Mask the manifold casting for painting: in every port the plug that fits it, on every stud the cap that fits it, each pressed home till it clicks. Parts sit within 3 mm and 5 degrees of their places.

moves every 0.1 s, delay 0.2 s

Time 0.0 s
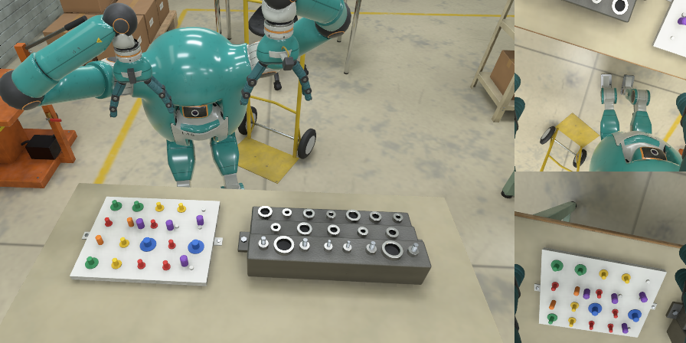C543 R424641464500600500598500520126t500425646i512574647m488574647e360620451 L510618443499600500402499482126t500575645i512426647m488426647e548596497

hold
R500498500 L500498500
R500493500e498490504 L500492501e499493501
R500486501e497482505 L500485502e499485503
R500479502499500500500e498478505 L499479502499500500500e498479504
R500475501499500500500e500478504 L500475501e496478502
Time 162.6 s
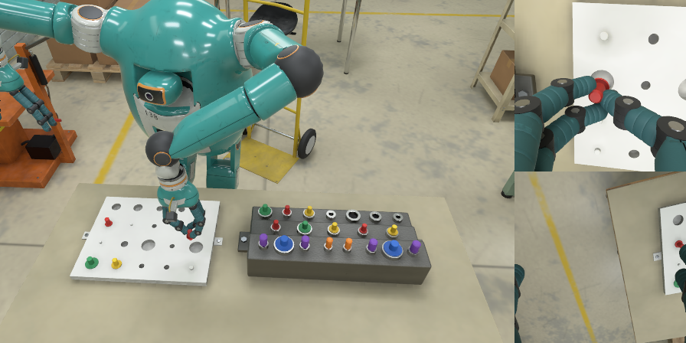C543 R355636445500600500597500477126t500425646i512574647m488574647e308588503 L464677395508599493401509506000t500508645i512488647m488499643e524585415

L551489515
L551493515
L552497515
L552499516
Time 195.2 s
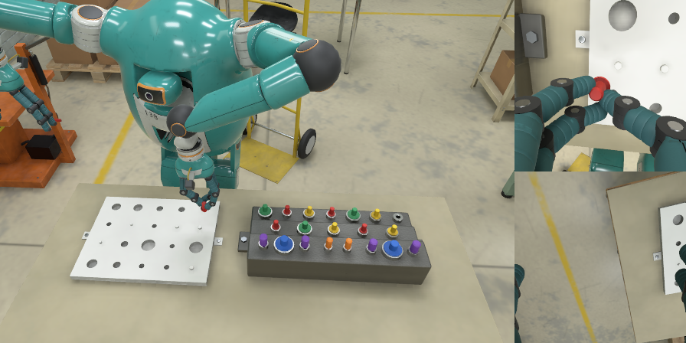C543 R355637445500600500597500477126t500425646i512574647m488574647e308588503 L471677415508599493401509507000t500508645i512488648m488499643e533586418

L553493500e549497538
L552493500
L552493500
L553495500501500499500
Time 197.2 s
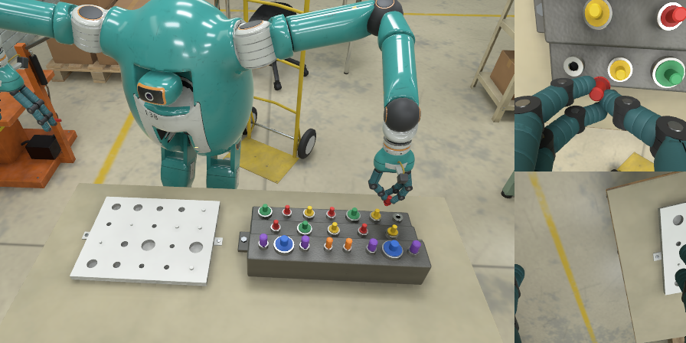C543 R355636445500600500597500477126t500425646i512574647m488574647e308588503 L585675416508599494401509507000t500508645i512488647m488499643e578593490

hold
L500500500
hold
L500502499
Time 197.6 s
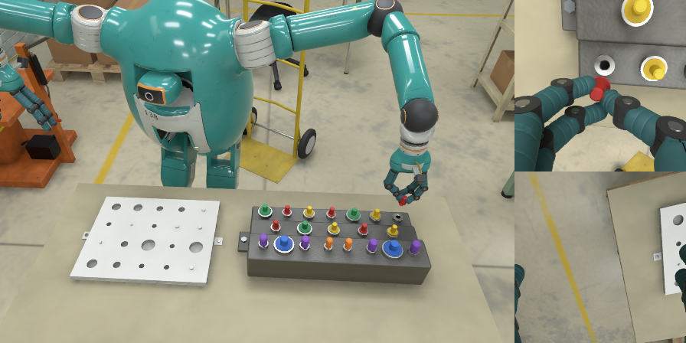C543 R355636445500600500597500477126t500425646i512574647m488574647e308588503 L590675415509599493401509507000t500508645i512488647m488499643e578593490

L499510496498500498500
L499519492497500497500
L499518494
L500513498
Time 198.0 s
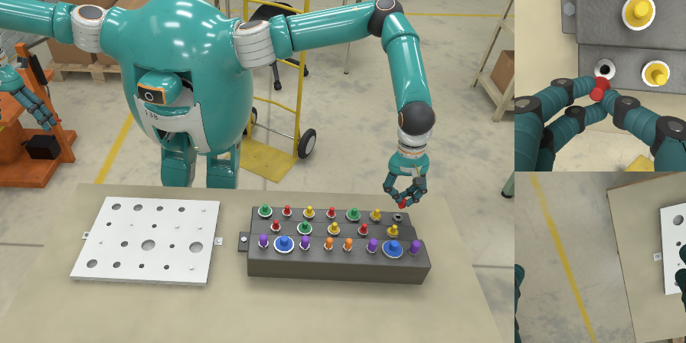C543 R355636445500600500597500477126t500425646i512574647m488574647e308588503 L590679414511599491401512506000t500508645i512488647m488499643e578592487

L500510500
L500509500
L500509500
L499508500
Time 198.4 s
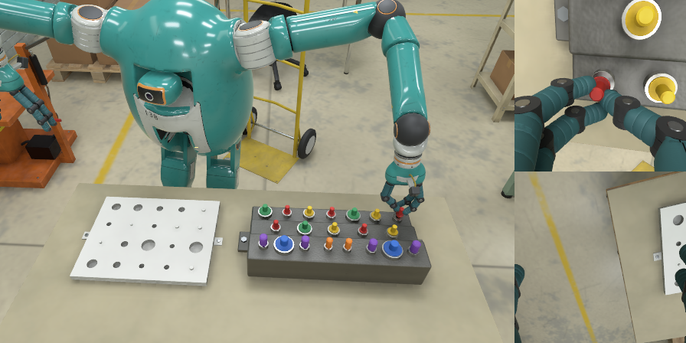C543 R355636445500600500597500477126t500425646i512574647m488574647e308588503 L590684413511599491401512506000t500508645i512488647m488499643e578592485

L500508500
L500508500
L500507500
Lt500490496i500518492
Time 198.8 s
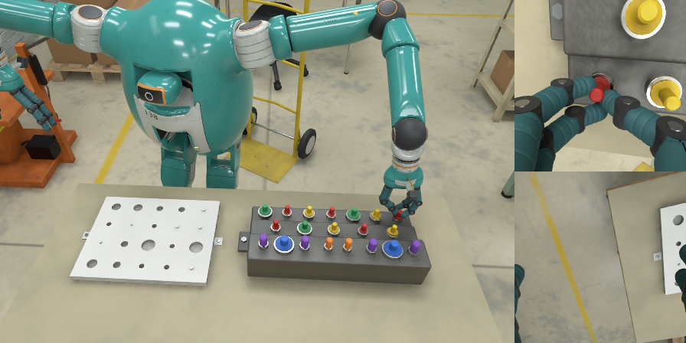C543 R355636445500600499597500477126t500425646i512574647m488574647e308588503 L590687413512599490401512506000t500508644i512488647m488499643e578592483

hold
L501506500
hold
L501501500
L501497500
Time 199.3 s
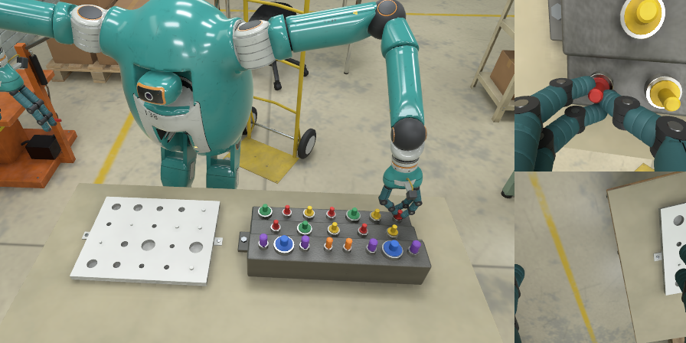C543 R355636445500600500597500477126t500425646i512574647m488574647e308588503 L590687413512599490401512506000t500507644i512488647m488499643e578592483

L500497500i500520492
hold
hold
hold
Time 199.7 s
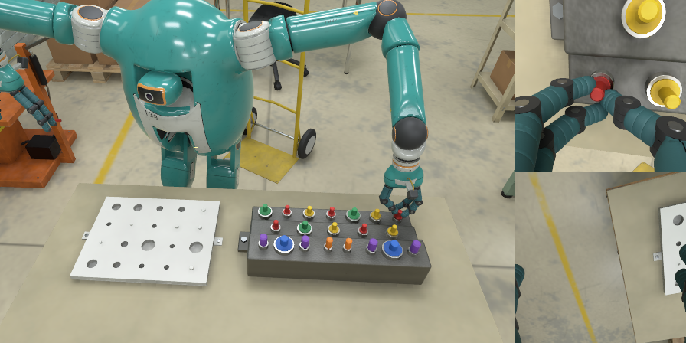C543 R355636445500600500597500477126t500425646i512574647m488574647e308588503 L590686413511599491401512506000t500509645i512489647m488500643e578592484

L500500500t500494498i500510496m500502500
Lt500499500i500500499m500499500
L500499500t500501500i500498500m500498500
L500497500t500503500i500498500m500497500
L500491500t500504500i500497500m500496500
L500483500t500499500i500501500m500500499
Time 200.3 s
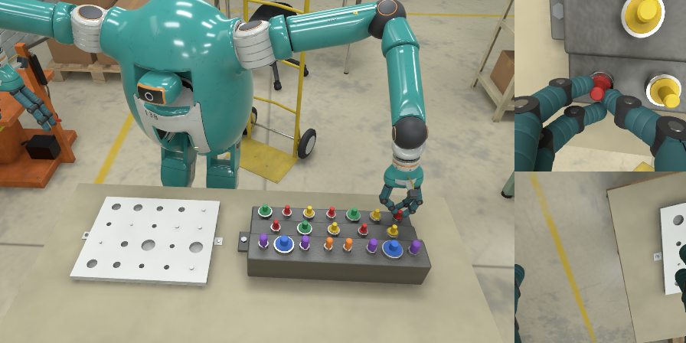C543 R355636445500600500597500477126t500425646i512574647m488574647e308588503 L590685413511599491401512506002t500511646i512486648m488498643e578592484

L500473501t500507499i500494499m500490501
L498464501t500504499i500498499m500492502
L491459507t500512500i500491499m500483503
L484458513t500515500i500487499m500480502
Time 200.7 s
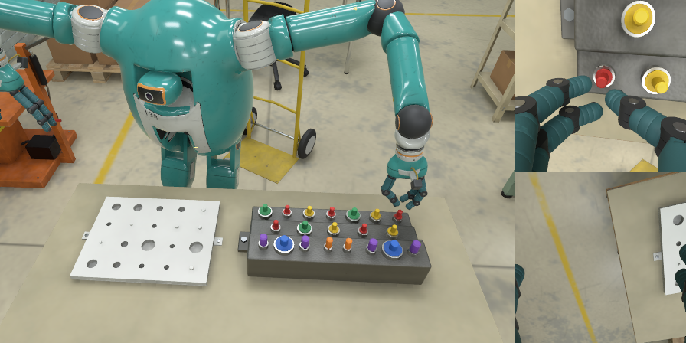C543 R355636445500600500597500477126t500425646i512574647m488574647e308588503 L590674414511599490401512506012t500516645i512483647m488491644e578591489

L479462518e498501526
L479471518i500493500e498503522
L487484511m500496500
L495496503
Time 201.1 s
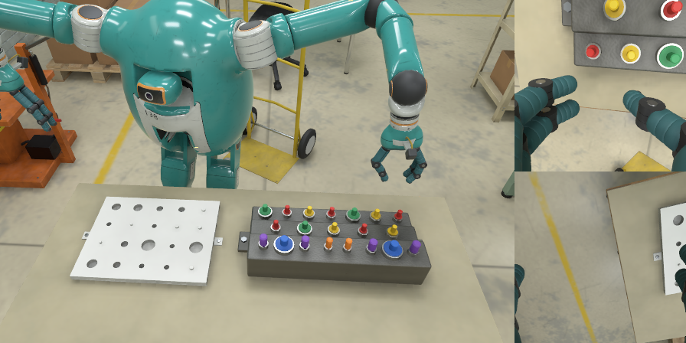C543 R355636445500600499597500477126t500425646i512574647m488574647e308588503 L582658421512599490401513506041t500530645i512471646m488472646e577591501

hold
hold
hold
hold
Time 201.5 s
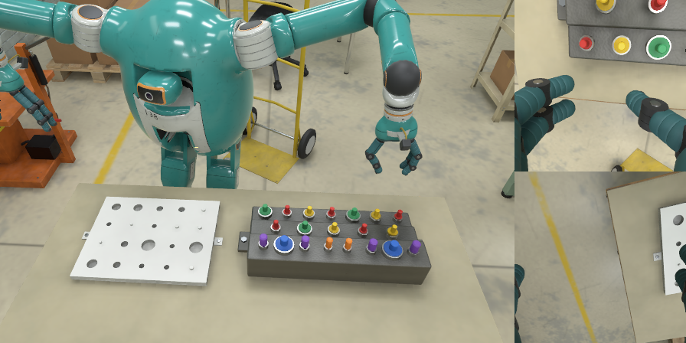C543 R355636445500600500597500477126t500425646i512574647m488574647e308588503 L580656422512599491401512506043t500531645i512470647m488471646e577591501

hold
hold
hold
hold
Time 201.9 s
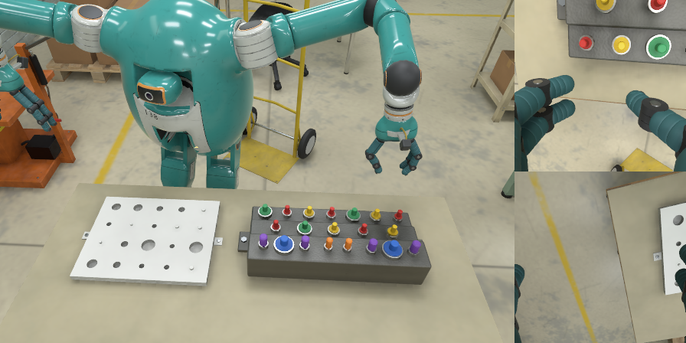C543 R355636445500600500597500477126t500425646i512574647m488574647e308588503 L580657422512599491401512506043t500531645i512470647m488471646e577591501

hold
hold
hold
hold
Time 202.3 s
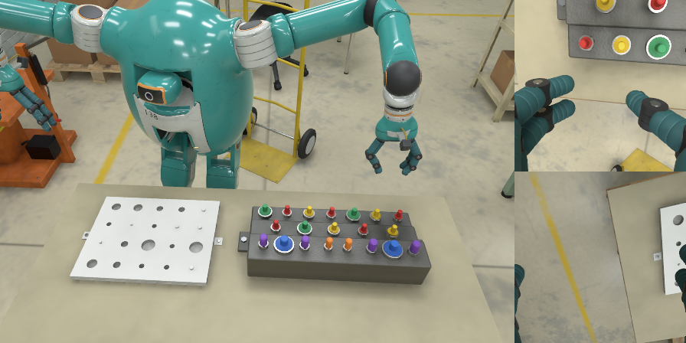C543 R355636445500600500597500477126t500425646i512574647m488574647e308588503 L580657422512599491401512506043t500531645i512470647m488471646e577591501

done
